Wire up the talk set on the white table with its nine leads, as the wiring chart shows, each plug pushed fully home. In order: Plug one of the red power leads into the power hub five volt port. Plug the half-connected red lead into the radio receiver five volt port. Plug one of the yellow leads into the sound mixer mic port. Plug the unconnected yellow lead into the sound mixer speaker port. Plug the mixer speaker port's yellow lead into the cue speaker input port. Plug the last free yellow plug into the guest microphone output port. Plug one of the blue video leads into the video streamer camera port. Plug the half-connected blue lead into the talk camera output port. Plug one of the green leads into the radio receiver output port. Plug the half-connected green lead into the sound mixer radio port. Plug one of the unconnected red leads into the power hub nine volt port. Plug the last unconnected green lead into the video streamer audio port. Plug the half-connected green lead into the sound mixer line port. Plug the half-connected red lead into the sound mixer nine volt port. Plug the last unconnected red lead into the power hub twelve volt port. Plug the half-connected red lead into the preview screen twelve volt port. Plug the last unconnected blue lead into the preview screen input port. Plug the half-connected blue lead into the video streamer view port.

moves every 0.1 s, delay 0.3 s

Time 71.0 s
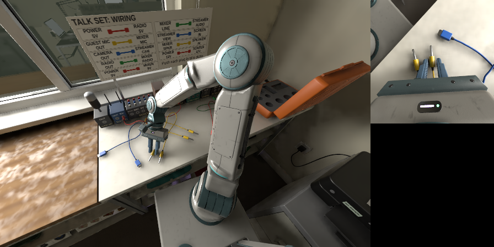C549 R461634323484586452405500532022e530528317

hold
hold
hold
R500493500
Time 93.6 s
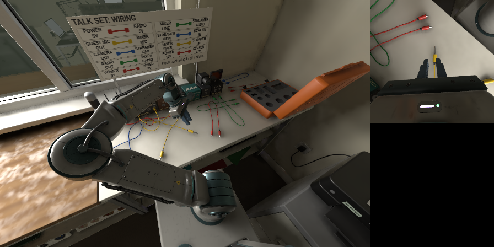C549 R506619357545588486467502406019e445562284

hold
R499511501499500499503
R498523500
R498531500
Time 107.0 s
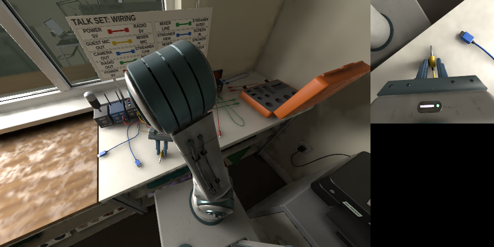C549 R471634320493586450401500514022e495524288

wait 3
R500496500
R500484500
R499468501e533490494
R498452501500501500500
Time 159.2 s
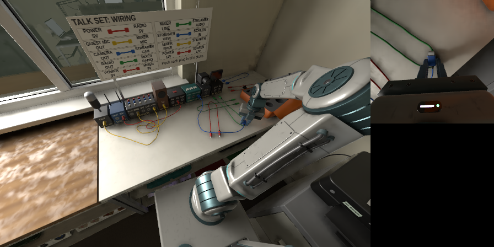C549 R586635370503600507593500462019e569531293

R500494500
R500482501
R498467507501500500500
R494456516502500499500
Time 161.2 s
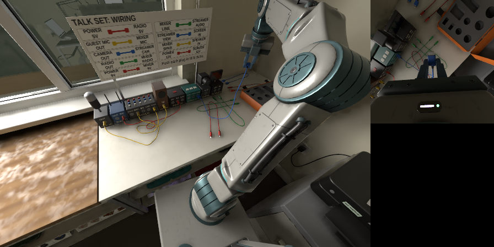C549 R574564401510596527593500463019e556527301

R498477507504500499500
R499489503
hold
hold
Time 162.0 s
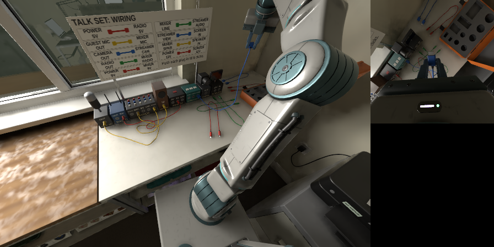C549 R573547406513592536593502463019e555528305

R485516489498489500500
R476525481497482500500
R470531476496477501500e490489469
R467536473495474501500
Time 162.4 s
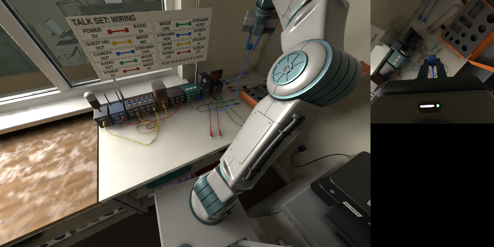C549 R571549405511593536594501467019e555528304

R466537473495473500500
R465537473494472499500
R465536473494473499500e485495482
R465536473495473499500e491497484
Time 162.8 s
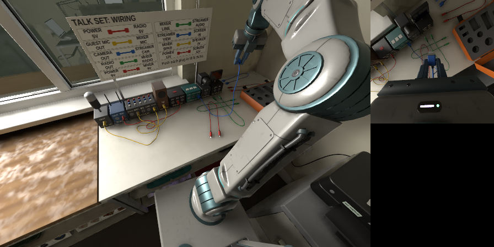C549 R559562395500595533600500499019e550523292

R464536474495473499500e501499485
R462536475496473498500e511502489
R462536476496473497500e516503493
R462535476496473497500e514503497
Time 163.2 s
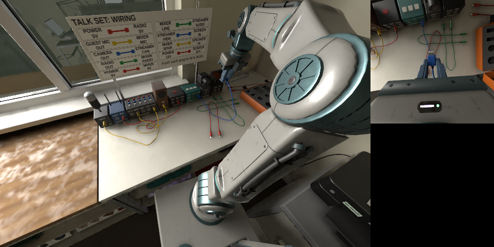C549 R544577385491597524593500537019e544521284

R460535477496473497492e511503502
R460535478497474497491e506502505
R459535479498474497491e501501508
R459534479498474497500e495499511
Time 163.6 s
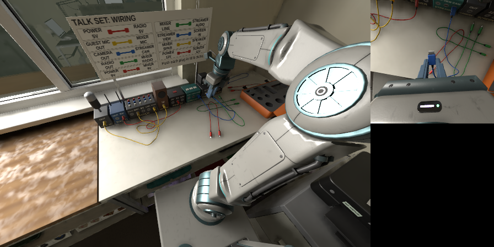C549 R529592375488598514572499569018e548522281

R459534479498474497500e490499513
R459534480498475497500e485498515
R460534481499475497500e479497515
R464532483499477497500
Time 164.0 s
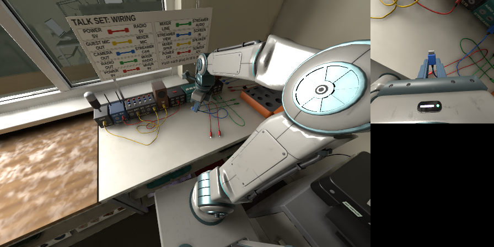C549 R512607366489599506542499591018e549522283

R470529485500481498500
R479525490500487499500
R487521493500491500500
R491520496500494500500
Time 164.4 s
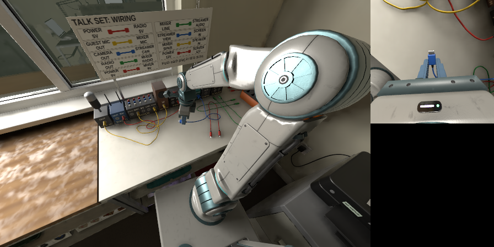C549 R497620359493600501509500600018e540521290

R493520497500495500500
R494519497500496500500
R495518497500497500500
R497511499500498500500
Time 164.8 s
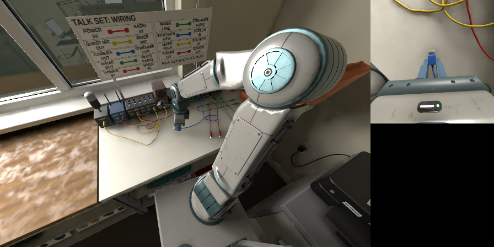C549 R491630356493600500496500600018e538522296

R499504500
hold
hold
R500500500500500500500
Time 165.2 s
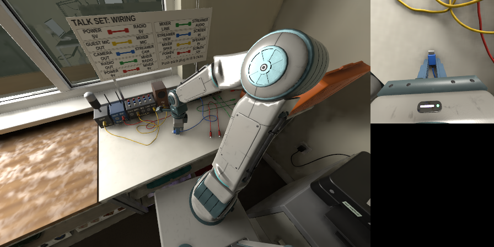C549 R489635355493600499492500600018e539524303

hold
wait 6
R500500500500500500515
R500500500500500500509
hold
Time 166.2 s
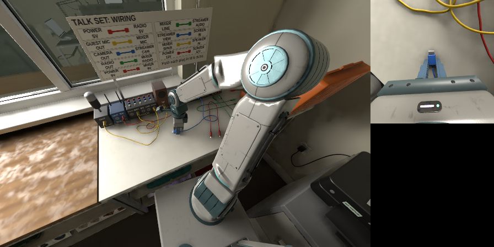C549 R489635355493600499492500600018e540524303

hold
hold
hold
R500500500500500501500
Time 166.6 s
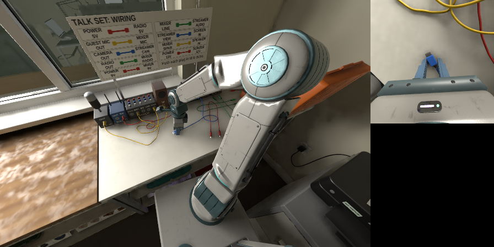C549 R489635355493600499492500600027e540524303

R499500500500500507500
R498500499499499513500
R497500499499499517500
R497499499499499517500
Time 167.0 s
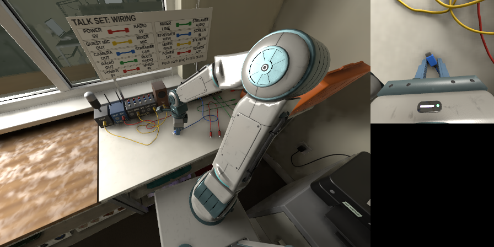C549 R489635355492600499492500600027e540524303

R498499500499500515500
R498500500499500512500
R497500500499500510500
R498501499499499509500
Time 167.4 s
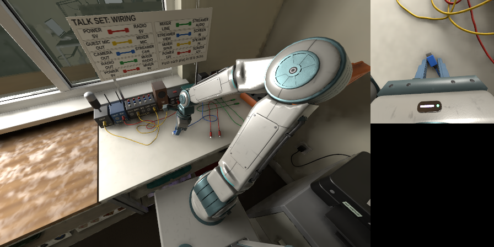C549 R488634355470595498491500600027e552527303

R499501499499499510500
R499501499499500509500
hold
hold
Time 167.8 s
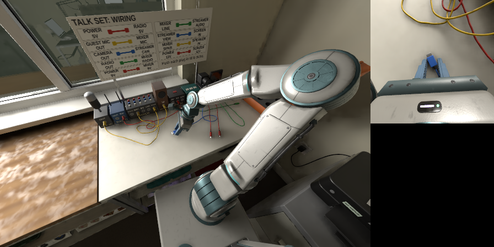C549 R488635355456590496490499600027e564532306

hold
R500501500500500500473
hold
hold
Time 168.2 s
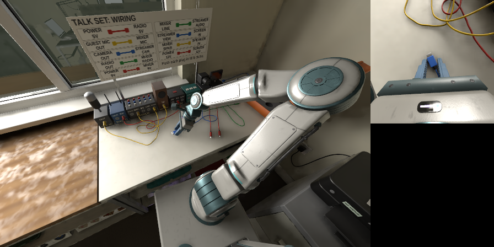C549 R487635355451587496491500600027e570536307

hold
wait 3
R500494501
R500481501
R500464501
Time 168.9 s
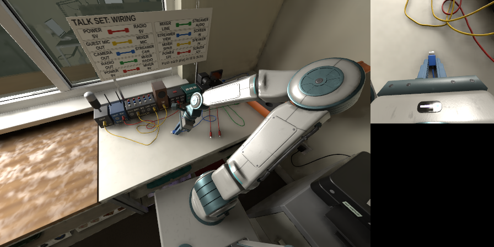C549 R487634355450587495491500600018e571536307

R501450501
R507454510500505501500
R517468523500511503500
R524485534500516504500
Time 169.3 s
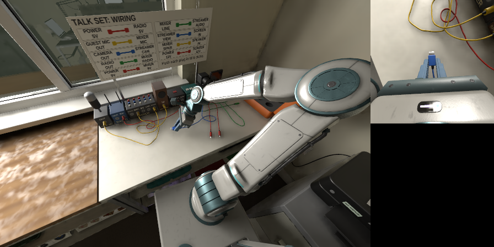C549 R487624355451587496491499600018e571535302

R528497538500519505500
R528503539500520505500
R529505540501520504500
R529504540501520503500
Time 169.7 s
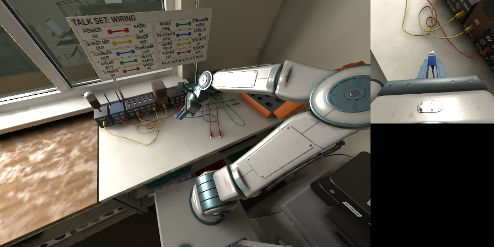C549 R494613365447585504507499600018e573534294

R529504539502520503500
R530504539502520504500
R529504539502520504500
R529504540502520504500
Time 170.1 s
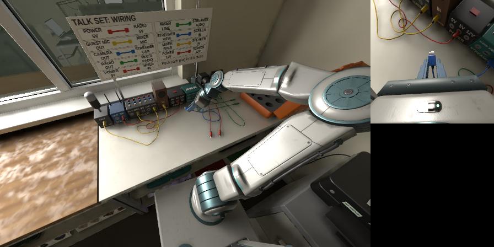C549 R506615381446582520535500594018e575535296

R529504540503520503500
R530505539503521503500
R529504539504521503500
R529504539504520502500
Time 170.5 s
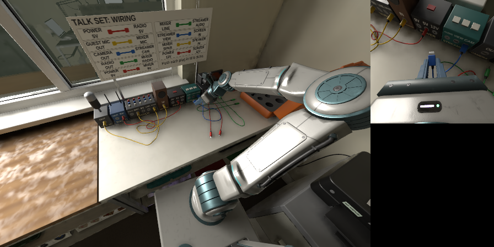C549 R518616397449578537559501580018e576537299

R529504539504520502500
R527506537503519502500
R523509534503517502500
R516514526502512501500
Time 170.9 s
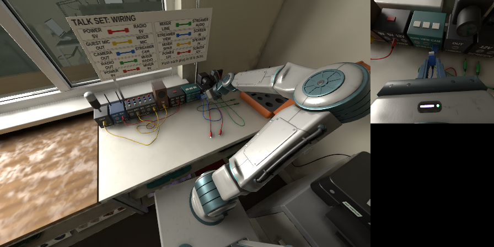C549 R531618413459574554580500560018e574537304

R507519516502506500500
R501516507
R499509502500501500500
hold
